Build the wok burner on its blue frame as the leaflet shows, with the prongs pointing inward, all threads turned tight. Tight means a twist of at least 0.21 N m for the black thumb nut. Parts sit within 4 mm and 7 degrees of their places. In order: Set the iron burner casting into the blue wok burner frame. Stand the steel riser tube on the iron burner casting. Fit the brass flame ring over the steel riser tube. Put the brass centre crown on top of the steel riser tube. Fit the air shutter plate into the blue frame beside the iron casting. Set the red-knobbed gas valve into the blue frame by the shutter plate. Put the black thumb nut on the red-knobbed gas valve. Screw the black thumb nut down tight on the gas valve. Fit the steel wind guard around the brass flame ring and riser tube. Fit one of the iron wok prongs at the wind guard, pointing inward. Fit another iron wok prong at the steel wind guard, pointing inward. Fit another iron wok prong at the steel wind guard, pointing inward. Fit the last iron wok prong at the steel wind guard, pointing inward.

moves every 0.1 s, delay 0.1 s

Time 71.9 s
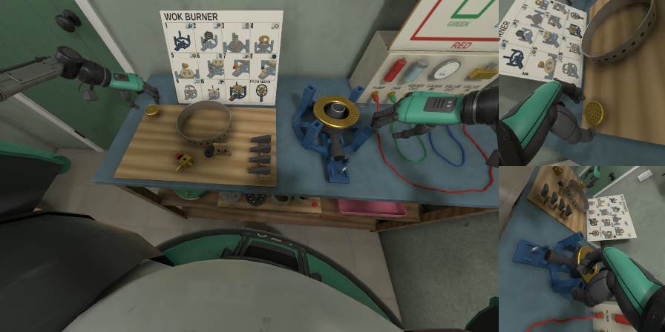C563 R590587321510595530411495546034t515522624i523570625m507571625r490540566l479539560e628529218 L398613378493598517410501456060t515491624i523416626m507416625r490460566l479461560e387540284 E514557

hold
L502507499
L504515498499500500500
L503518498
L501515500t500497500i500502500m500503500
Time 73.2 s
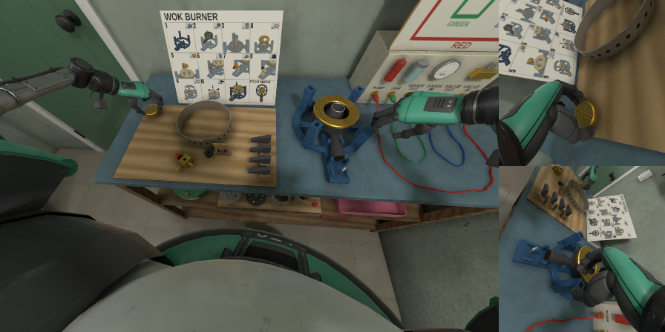C563 R590587321510595530411495546034t515522624i523570625m507571625r490540566l479539560e628529218 L399620378493598516410500456051t515487624i523422626m506421625r490460566l479461560e388543285 E514557

L522476497500501500500t501479496i499509498m500510497r500500497
L536471496t501479496i499511498m500512497r500500497l501499497
L548475494500502500500r500500497
L554478493500503500500r500500497l500500498
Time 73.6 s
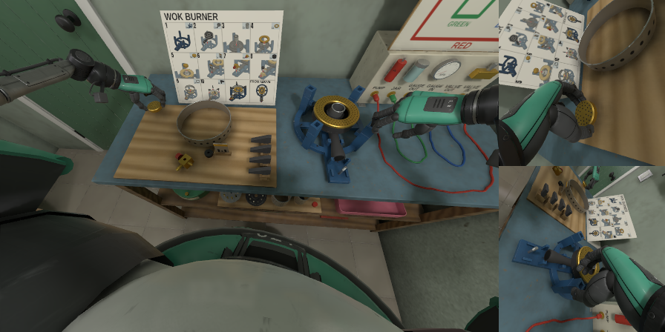C563 R590587321510595530411495546034t515522624i523570625m507571625r490540566l479539560e629529218 L405614377493598516410500457047t515484624i523422625m506422625r490460563l479461557e386539282 E514557

L555481493r500500497l500500498
L556484493500502499500
L557485493500503499500r500499498l500499498e504496508
L557486493
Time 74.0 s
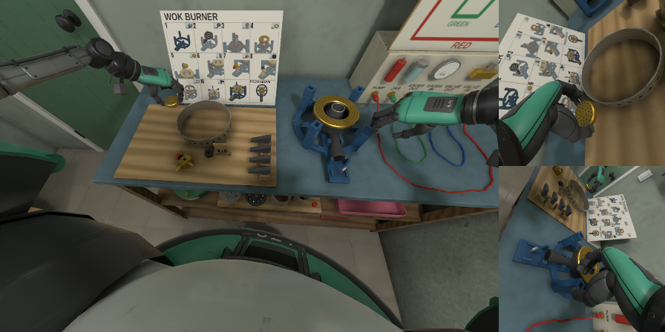C563 R590587321510595530411495546034t515522624i523570625m507571625r490540566l479539560e628529218 L426606374492598516409500459047t516484624i524422625m507422625r490460559l479460554e385537281 E514557

L556486493500503500500
R501499500 L557487492m499511497r499499499l500499498
L557488492500503499500
L557489492
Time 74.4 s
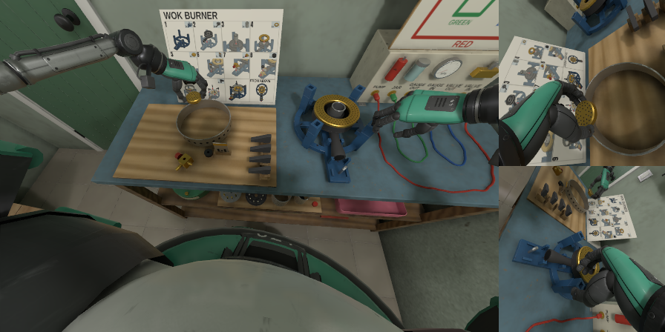C563 R590586321510595530411495546034t515522624i523570625m507571625r490540566l479539560e628528218 L449600371493598516407500463047t516484624i524422625m507422625r490459557l478459552e388536286 E514557

L557489493500503500500r500499499
L557489493500503500500e522499523
L557489492e524498523
L557489492501502499500e526498523
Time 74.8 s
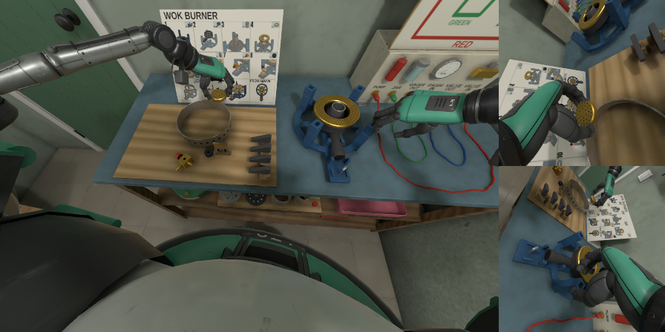C563 R590587321510595530411495546034t515522624i523570625m507571625r490540566l479539560e628528218 L476595368494599516406500467047t516484624i524422625m506422625r490458556l478458551e396537295 E514557

L557491492501503500500
L557491493500503500500
L557491493500502500500
L557492492500502499500
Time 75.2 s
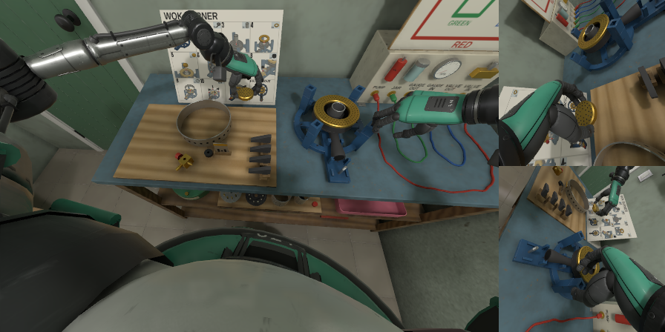C563 R590587321510595530411495546034t515522624i523570625m507571625r490540566l479539560e628529218 L499592365495598517404500470047t516484624i524422625m506422625r490458556l478458551e408537305 E514557

L557492492501503499500e540498519
L557493492e543496517
L557493492501502500500e547497515
L558494491500503500500e548499511
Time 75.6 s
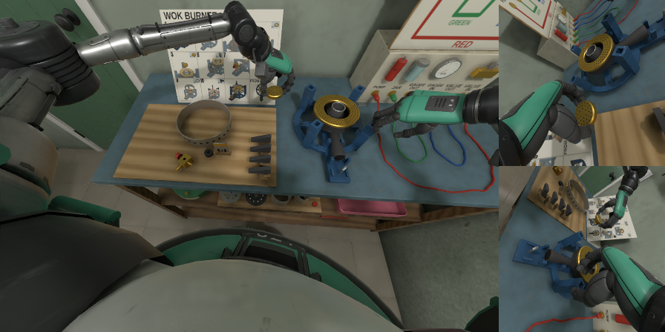C563 R590587321510595530411495546034t515522624i523570625m507571625r490540566l479539560e628528218 L522589362496598517404500474047t516484624i524422625m506422625r490458556l478458551e424537313 E514557

L558495492e550499508
L557496492501503499500e551499505
L557497492501503499500e553499501
L557500492501503500500
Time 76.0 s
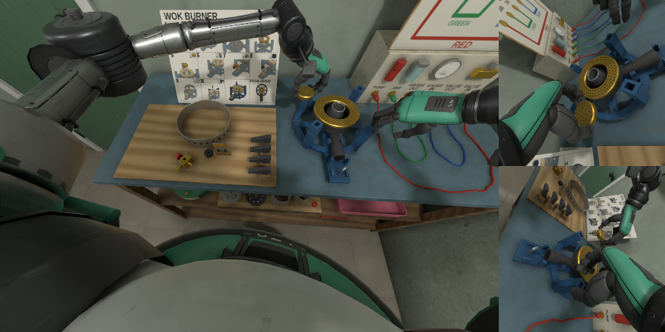C563 R590587321510595530411495546034t515522624i523570625m507571625r490540566l479539560e628529218 L543587359496599517403500476047t516484624i524422625m506422625r490458556l478458551e445536317 E514557

L555503492501502500500
L547509493501502500500
L535512495
L519510498500501499500
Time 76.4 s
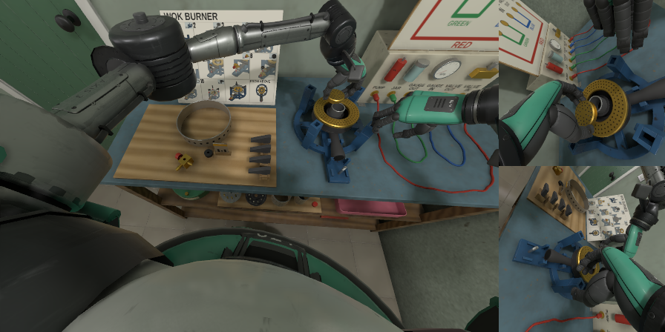C563 R590587321510595530411495546034t515522624i523570625m507571625r490540566l479539560e628529218 L566588356496598517402500480047t516484624i524422625m506422625r490458556l478458551e467537314 E514557

hold
hold
hold
L499499500501500500500
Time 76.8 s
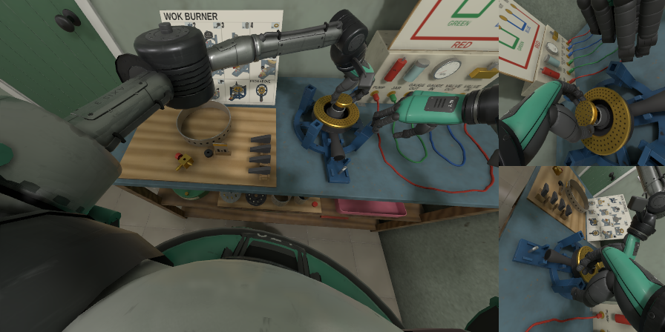C563 R590587321510595530411495546034t515522624i523570625m507571625r490540566l479539560e628529218 L573591355497598517402500481047t516484624i524422625m506422625r490458556l478458551e472539312 E514557

hold
L500501499
L499504499500500501500
L499506499
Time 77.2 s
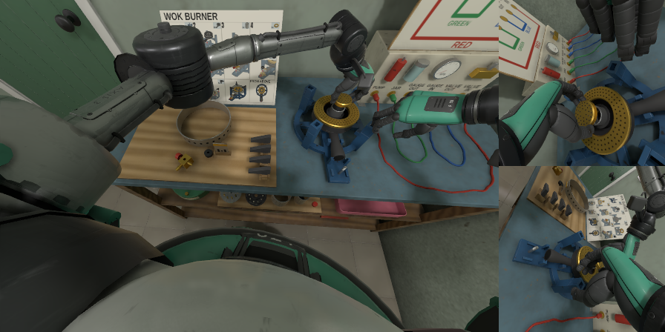C563 R590587321510595530411495546034t515522624i523570625m507571625r490540566l479539560e628529218 L573591355497598518402501481047t516484624i524422625m506422625r490458556l478458551e472539312 E514557

L499504500499500501500
L500503500
L500504500
L500506499
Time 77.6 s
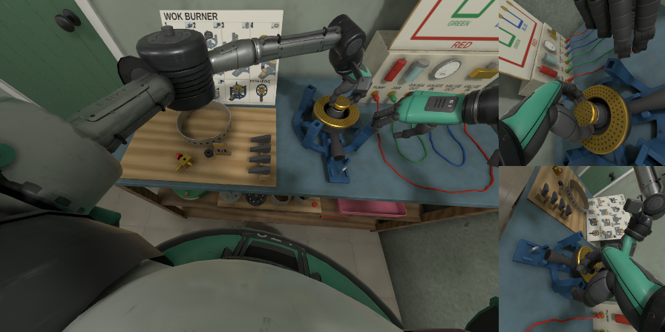C563 R590587321510595530411495546034t515522624i523570625m507571625r490540566l479539560e628529218 L572594355496598517402499481047t516484624i524422625m506422625r490458556l478458551e473540312 E514557

L499507500
L500505500t500489499i500505500m500506499
L500502500t499500500i500501500m500501500
Lt500501500i500499500m500499500
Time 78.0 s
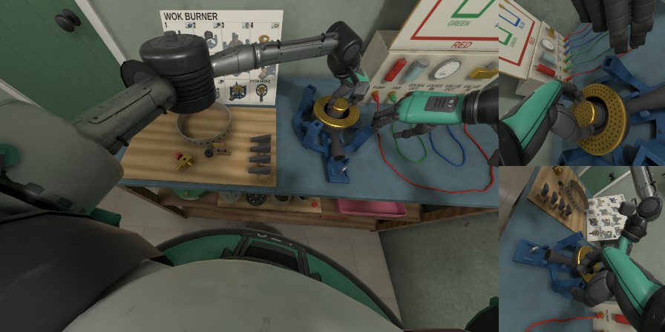C563 R590587321510595530411495546034t515522624i523570625m507571625r490540566l479539560e628529218 L572597355496598517402499481048t515484625i524422625m506422625r490458556l478458551e473541312 E514557

Lt500501500i500498500m500498500
Lt500501500i500497500m500498500
Lt500502500i500497500m500497500
Lt500503500m500497500
R493501500500502501500t500504500i500495500m500495500 L497491500501499499500r500502502l500501501
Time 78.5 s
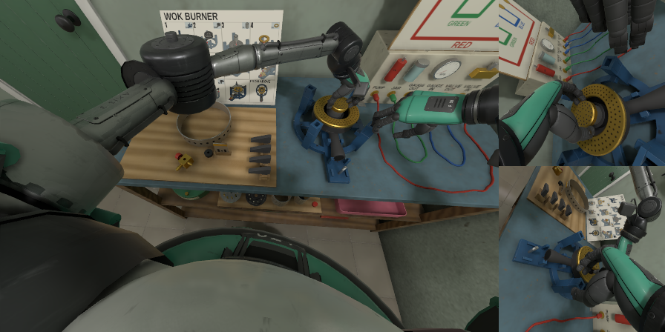C563 R590587321510595530411495546034t515522624i523570625m507571625r490540566l479539560e628529218 L573597355496598517402499481054t515487625i524419625m506419625r490458556l478458551e473541312 E514557

R480502501500505503500t500510500i500490500m500489500 L491476500502498498500t500501500r500502506l501502505e484486509
R465504502501509505500t500503500i500499500m499498500 L478467503503495495500t500497500i500501500m500501500r500502510l501502509
R453506503501512507500t501517496i499492498m499492497r500501498l500500498 L460469505504492491500t500491499i500504500m500504499r500500506l501501506
R445507503502514508500t500502500i500496500m500497500r500501500l500501500 L447476506504489488500t500499500i500501500m500501500r500500504l500500504
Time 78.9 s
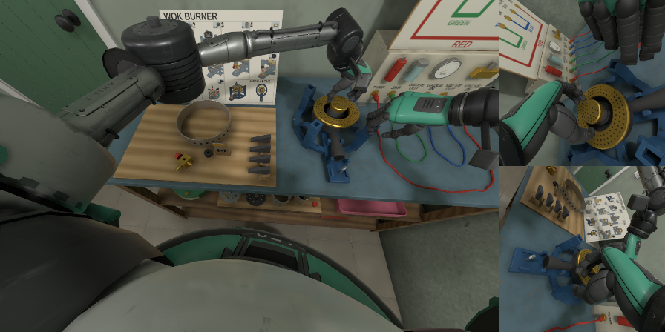C563 R583588321509595530415492552020t515529624i523564625m507564625r490540566l479539560e628529220 L569589356498598520402503478056t515489625i524418625m506417625r490460562l479460556e466537315 E514557

R443507504502515509500t499500501i501497501r500500501l500500501e498498525 L441482506504488488500t500493499i500505499m500505499r500499500l500500501
R443507503501515510500t499496502i501501501m500502501l500500501e497502529 L441486506504488489500t500502500i500501500m500501500r500500501
R445507503501515510500t501514496i499493498m499493497r500500499l500500499e495509533 L441489506503487490500
R445507503500515510500t500501500i500499500m500499500r499500500l501500500e491517538 L441490506502487492500
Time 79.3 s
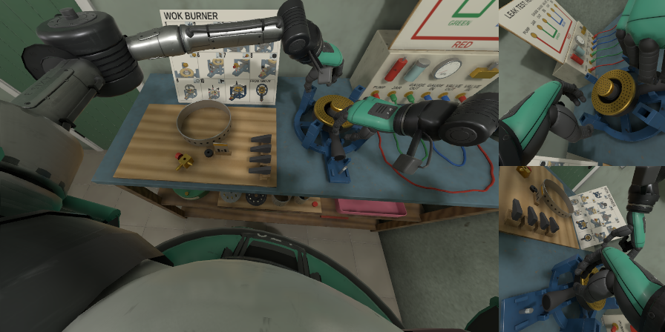C563 R561591323504595530428482567014t515532624i524561626m506561625r490540566l479539560e628529229 L547580358511596527409520464046t515483624i524422625m506422625r490460565l479461559e437536316 E514557

R445506504500516510500t501506498i499496499m500497499r500500499l500500499e487521542 L441492507501487493500t500501500i500499500
R444506505500516510500t499494502i501503501m501503502r500500501l500500501 L440493507500486495500
R444506505499516509500m500502501 L440494507499486496500
R444506505497515509500 L441494507499486498500e458495475
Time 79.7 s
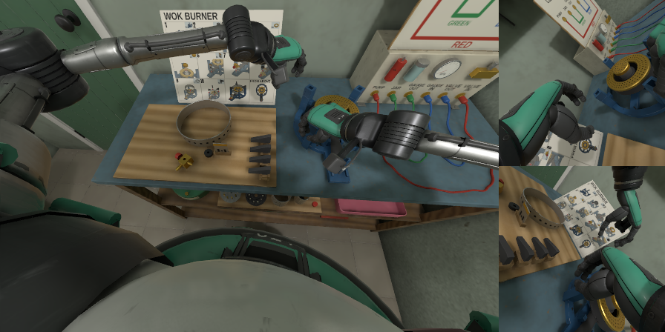C563 R537594324497596529447474581005t515538623i523557625m506558624r490540565l479539559e622537246 L523577361516594532420531448050t515486624i524421625m506421625r490460566l479461559e414538309 E514557

R445506504496515509500 L441494508499486499500e462492474
R445507504496515508500 L441494508499486499500e466492473
R445507504495516508500e452525543 L441495507498486500500e468493472
R444507505494516508500e447523539 L442496507498485500500e472493472
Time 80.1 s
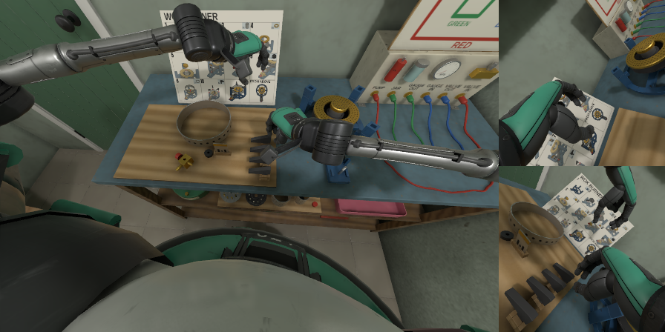C563 R517597325492596526466473590011t515534624i524560626m506560625r490540566l479539560e608549265 L502575363513593533431532435050t515485624i524421625m506421625r490460566l479461559e398536298 E514557

R444507505493515507500e444521533 L442496507499485500500
R445507504492515507500e441520527 L447496506500487500500
R446507503492515506500e440518521 L456497505500490500500
R451506503494513506500e445514514 L471498503500493499500
